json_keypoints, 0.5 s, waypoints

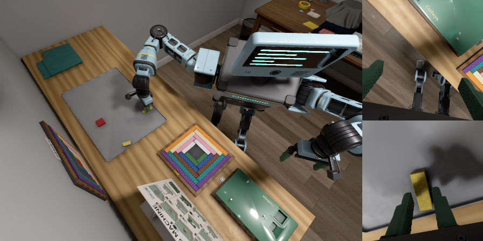R 232 -541 39, 1 1 -100, -64 -77 -1, 28. L 478 183 295, 0 0 -100, 0 -100 0, 110. Base. Camera 825 -191 948, -52 -12 -85, -26 96 3
{"right": {"points": [231.0, -542.0, 158.9, 247.0, -523.0, 39.1, 216.4, -559.6, 38.8]}, "left": {"points": [478.3, 182.5, 415.1, 478.3, 117.5, 295.1, 478.2, 247.5, 295.1]}, "base": [0.0, 0.0, 0.000]}

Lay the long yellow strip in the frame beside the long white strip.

{"right": {"points": [231.1, -540.1, 139.7, 246.7, -521.4, 19.8, 216.4, -558.3, 19.6]}, "left": {"points": [478.4, 182.4, 415.0, 478.4, 117.4, 295.0, 478.3, 247.4, 295.0]}, "base": [0.1, 0.2, 0.000]}
